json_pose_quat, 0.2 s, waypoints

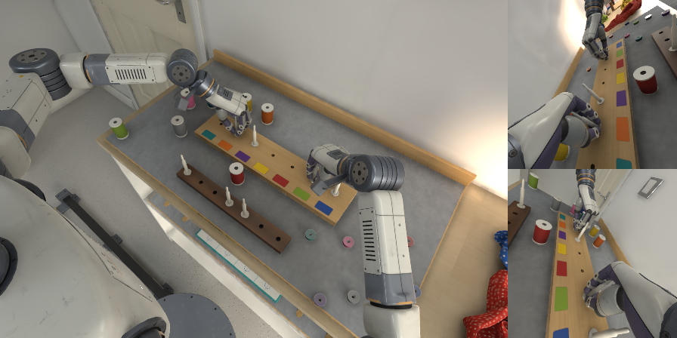R 571 -120 50, 2 14 -99, 50 86 13, 0, tips 14 38 124, 24 54 126, 6 53 125, -10 41 60, -22 41 55. L 568 141 50, 3 -9 -100, -50 86 -9, 1, tips 15 -38 124, 24 -54 125, 6 -55 125, -10 -42 60, -22 -40 55. Camera 167 -262 672, 43 37 -82, 63 -78 -2
{"right": {"position": [0.571, -0.120, 0.050], "rotation": [0.010, -0.259, -0.963, -0.071], "gripper": 0.000, "thumb": [0.014, 0.038, 0.124], "index": [0.024, 0.054, 0.126], "middle": [0.006, 0.053, 0.125], "ring": [-0.010, 0.041, 0.060], "little": [-0.022, 0.041, 0.055]}, "left": {"position": [0.568, 0.141, 0.050], "rotation": [0.005, -0.260, 0.964, -0.047], "gripper": 0.001, "thumb": [0.015, -0.038, 0.124], "index": [0.024, -0.054, 0.125], "middle": [0.006, -0.055, 0.125], "ring": [-0.010, -0.042, 0.060], "little": [-0.022, -0.040, 0.055]}}

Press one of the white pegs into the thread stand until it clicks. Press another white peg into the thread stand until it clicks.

{"right": {"position": [0.571, -0.120, 0.052], "gripper": 0.003, "thumb": [0.014, 0.036, 0.124], "index": [0.024, 0.056, 0.126], "middle": [0.006, 0.056, 0.125], "little": [-0.022, 0.041, 0.054]}, "left": {"position": [0.568, 0.141, 0.052], "gripper": 0.004, "thumb": [0.015, -0.036, 0.124], "index": [0.024, -0.056, 0.125], "middle": [0.006, -0.057, 0.125], "ring": [-0.009, -0.042, 0.059], "little": [-0.021, -0.041, 0.054]}}
